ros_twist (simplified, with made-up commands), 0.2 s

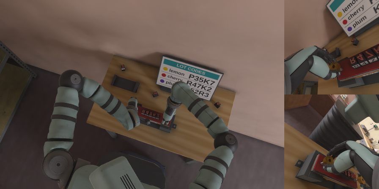R 388 -82 978, 0 1 -100, -96 26 0, 21, tips 13 22 104, 21 56 105, 5 56 105. L 389 92 978, 0 0 -100, -94 -33 0, 21, tips 13 -21 105, 20 -55 106, 5 -55 105. Base. Camera 101 -63 2256, 27 10 -96, 32 -95 -1

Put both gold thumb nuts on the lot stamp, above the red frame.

right_twist: {linear: {x: -0.003, y: -0.003, z: -0.015}, angular: {x: 0.00, y: 0.00, z: 0.00}}
right_gripper: {position: 0.007}
right_thumb: {thumb_x: 0.000, thumb_y: 0.000, thumb_z: 0.000}
right_index: {index_x: 0.000, index_y: 0.000, index_z: 0.000}
right_middle: {middle_x: 0.000, middle_y: 0.000, middle_z: 0.000}
left_twist: {linear: {x: -0.002, y: -0.003, z: -0.015}, angular: {x: 0.00, y: 0.00, z: 0.00}}
left_gripper: {position: 0.006}
left_thumb: {thumb_x: 0.000, thumb_y: 0.000, thumb_z: 0.000}
left_index: {index_x: 0.000, index_y: 0.000, index_z: 0.000}
left_middle: {middle_x: 0.000, middle_y: 0.000, middle_z: 0.000}
cmd_vel: {linear: {x: 0.000, y: 0.000}, angular: {z: 0.00}}
